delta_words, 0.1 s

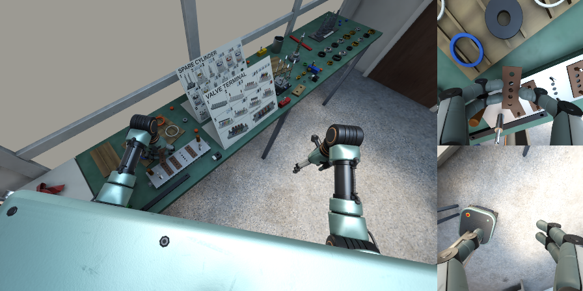R 364 665 282, 0 100 0, 98 0 19, 88, tips 0 -53 146, 12 52 147, -12 52 147. L -262 729 372, -1 100 0, 97 1 23, 22, tips 0 21 129, 12 -18 131, -12 -18 131. Base. Camera 788, 0 86 51, 100 0 0

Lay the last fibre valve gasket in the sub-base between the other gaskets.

R right 0 tipaway 0 open 1t500500500i500500500m500500500 L right 56 up 2 away 4 ccw 15 close 15t500497499i500502499m500502499 B500500500
